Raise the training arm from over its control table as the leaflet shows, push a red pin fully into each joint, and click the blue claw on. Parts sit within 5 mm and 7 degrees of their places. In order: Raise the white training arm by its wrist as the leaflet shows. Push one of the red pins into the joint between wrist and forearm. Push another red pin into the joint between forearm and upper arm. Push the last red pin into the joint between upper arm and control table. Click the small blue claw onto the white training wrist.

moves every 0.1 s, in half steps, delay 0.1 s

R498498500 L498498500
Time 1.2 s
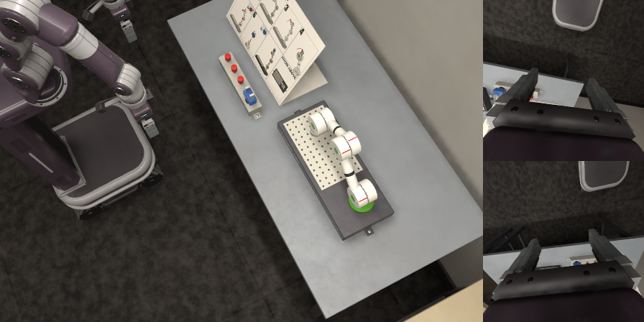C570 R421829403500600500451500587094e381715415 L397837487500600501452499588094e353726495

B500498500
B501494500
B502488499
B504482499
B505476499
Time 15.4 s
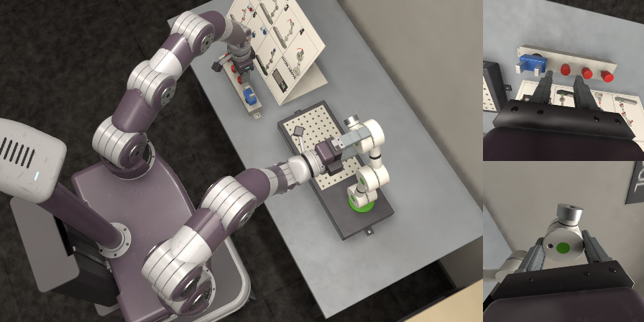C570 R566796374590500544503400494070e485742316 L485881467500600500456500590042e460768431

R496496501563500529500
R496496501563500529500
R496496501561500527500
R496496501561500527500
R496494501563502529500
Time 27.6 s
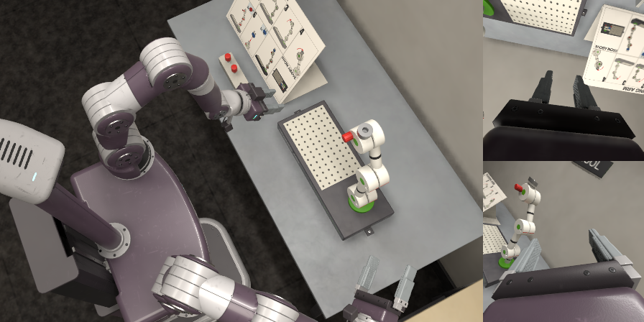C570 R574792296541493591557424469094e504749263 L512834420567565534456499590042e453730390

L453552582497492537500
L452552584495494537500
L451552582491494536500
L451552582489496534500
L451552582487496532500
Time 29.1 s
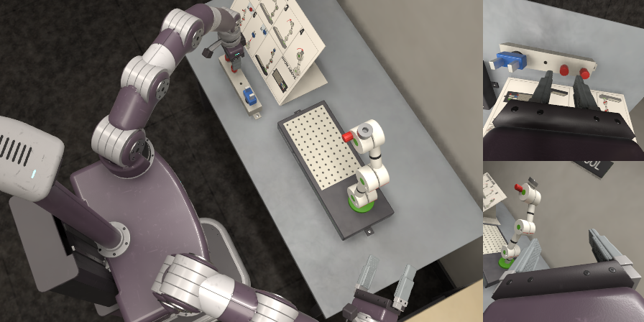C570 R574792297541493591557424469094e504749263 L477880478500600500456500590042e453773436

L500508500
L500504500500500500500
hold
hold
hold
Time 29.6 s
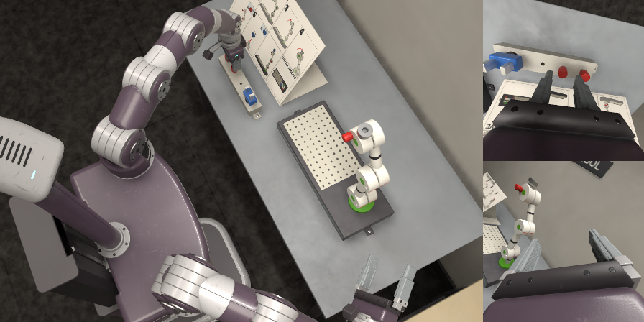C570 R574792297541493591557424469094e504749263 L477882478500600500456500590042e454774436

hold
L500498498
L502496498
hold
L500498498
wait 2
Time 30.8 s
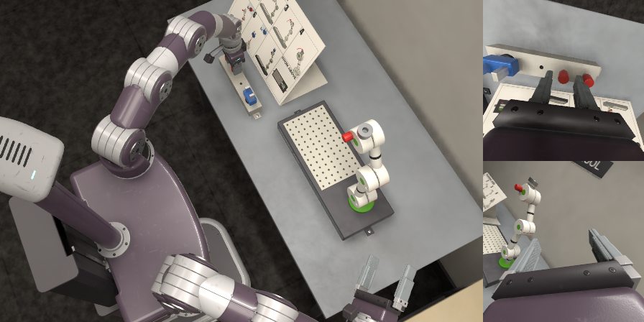C570 R574792297541493591557424469094e504749263 L477890478500600500456500590042e454781437

L498510500
hold
hold
hold
L500500500500500500460
L498500500500500500460
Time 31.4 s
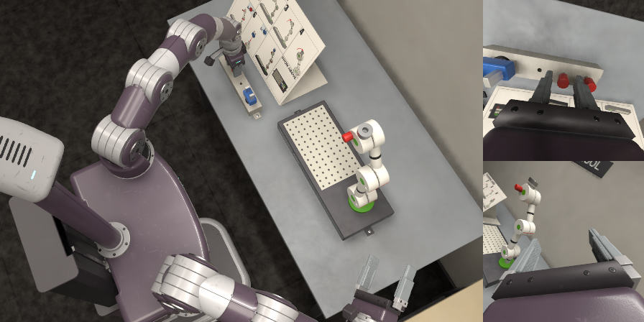C570 R574792296541493591557424469094e504749263 L477891478500600500456500590042e454782437

L498498498500500500460
L498498498500500500490
L500498498500500500490
L500498498500500500490
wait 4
L498478500
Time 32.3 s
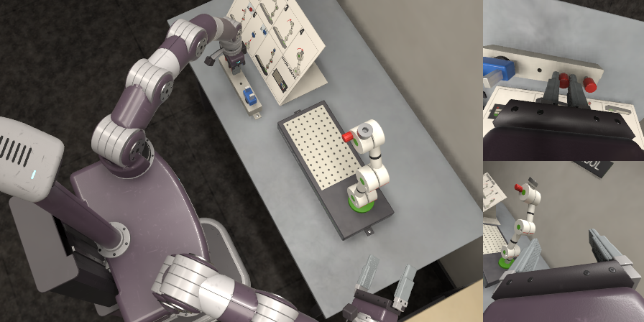C570 R574792297541493591557424469094e504749263 L477891478500600500456500590020e454782437

L498456498
L498442498502500498500
L500434498504500497500
L503418493511500494500
L508406487519500489500
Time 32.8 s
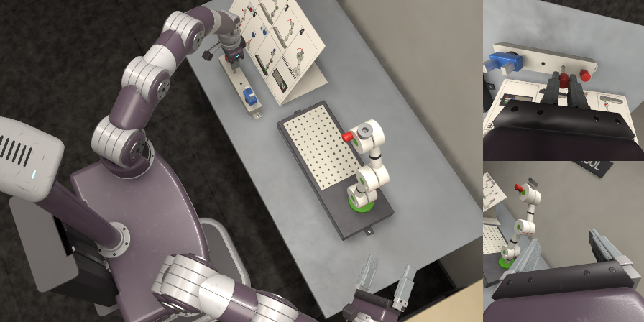C570 R574792297541493591557424469094e504749263 L478878478502600503456498590020e453765434

L521416463522500485500
L533434438522500483500
L541454421519500481500
L544472417517500481500
L538482430514502482500e506480443
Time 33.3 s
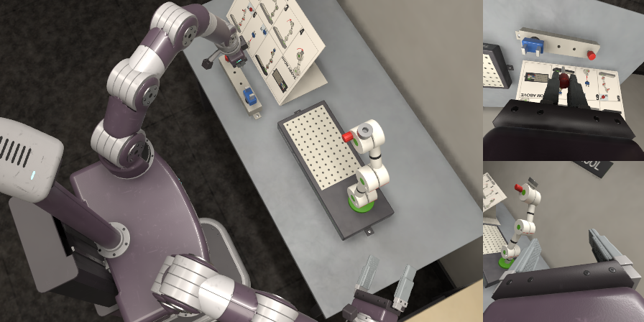C570 R574792296541493591557424469094e504749263 L486860464517596524455487588020e454744418

L530486445508502485500
L525488452506500487500
L527486452506502485500
L534486440507502481500
L538482430507502477500
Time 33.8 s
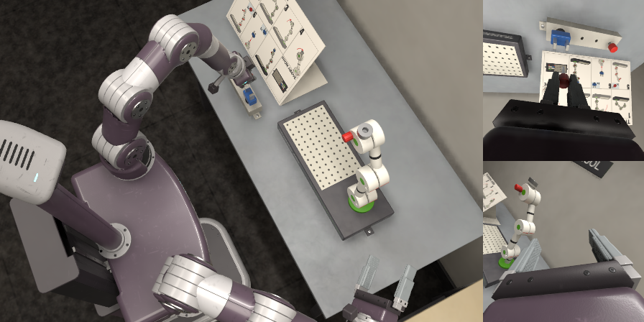C570 R574792297541493591557424469094e503750263 L494856449532589532454485587020e455741407

L541480421506504475500
L546478414506506471500
L549476408503506465500
L551474406499508464500
L549474406497510464500
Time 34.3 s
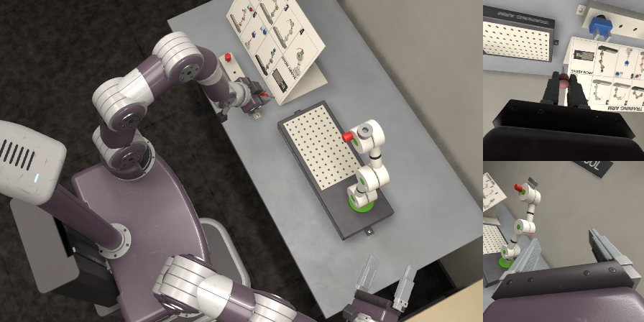C570 R574792296541493591557424469094e503750263 L506851428552578535453492588020e458740396

L549474404495510464500
L549474406495510464500
L549474406495510466500
L547474406497508466500
L547474406499508468500
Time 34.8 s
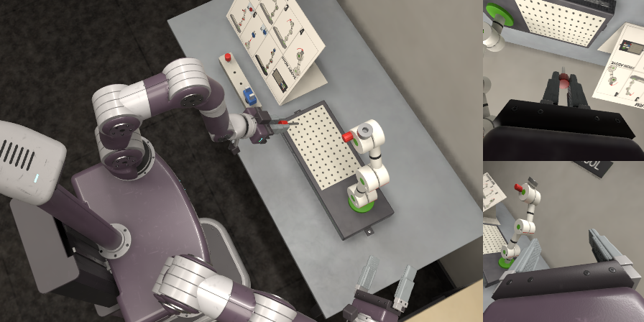C570 R574792296541493591557424469094e503750263 L521843400578556528461510591020e464744379

L547474406502506469500
L545472406504504471500
L545472406508500473500
L543472409512498472500
L541472409516496473500
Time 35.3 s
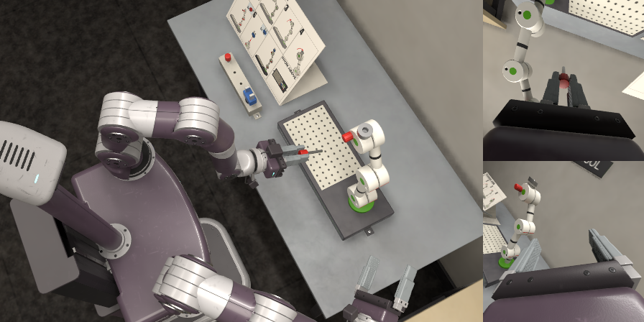C570 R574792296541493591557424469094e503750263 L534836374591531528466515593020e469751357

L541472411521492477500
L540472413523488478500
L536474418525486480500
L534478430522486487500
L530484445513492492500
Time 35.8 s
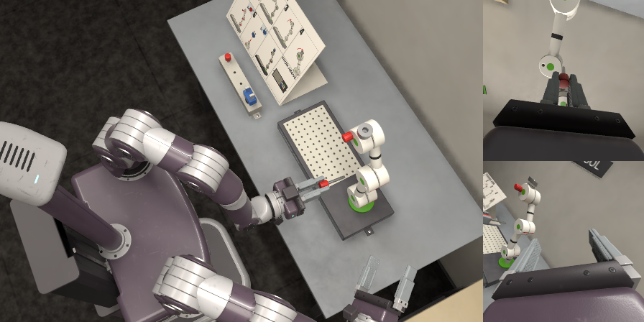C570 R574792296541493591557424469094e503750263 L545830352592506540460505592020e470761339

L526490460505498495500
L523492474502500498500
L514496486
L507498493
L504498497
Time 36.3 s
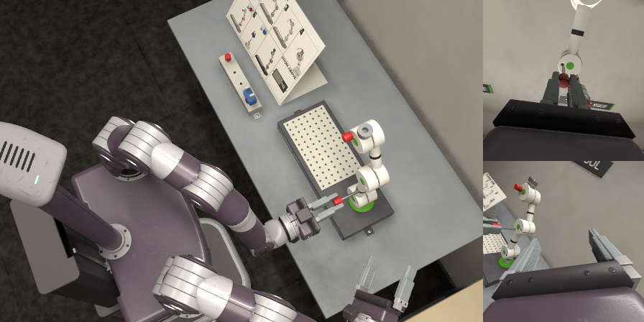C570 R574792296541493591557424469094e503750263 L553828342590500544456500590020e472767333

hold
hold
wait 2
L496496501
L494496503
hold
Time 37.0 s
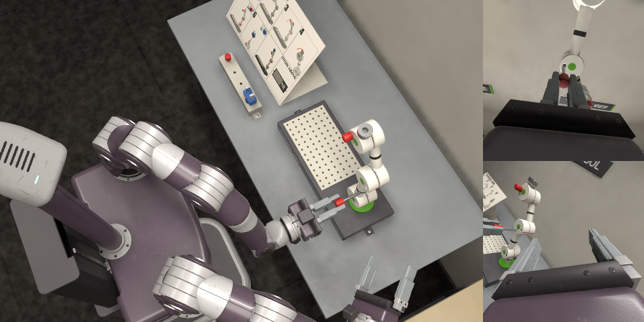C570 R574792296541493591557424469094e503750263 L553828341590500544456500590020e472767333

hold
hold
L505498505
L512498510
L514498512
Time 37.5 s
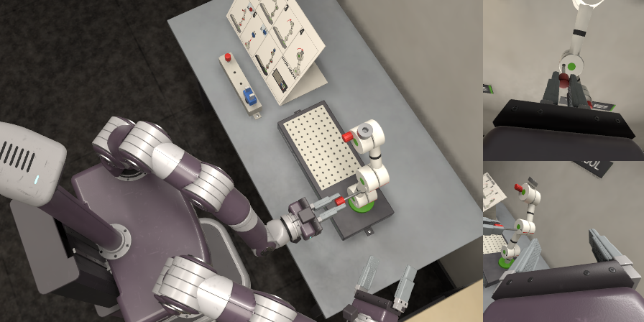C570 R574792296541493591557424469094e503750263 L555828343590500544456500590020e473767334

L509498509
L507498505
L507496505
L509496507
L509498507
